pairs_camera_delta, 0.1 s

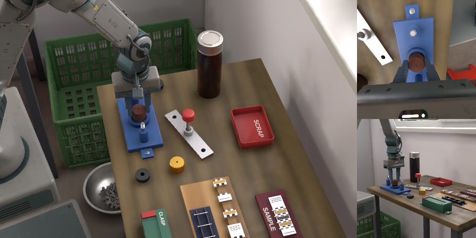R -102 -26 1519, 1 66 75, -98 17 -14, 35. Base. Camera 1180, -2 -66 -75

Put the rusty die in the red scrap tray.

position x=+20 y=-24 z=-30 rotation rx=+0.1 ry=+4.0 rz=+4.4 grip=-35
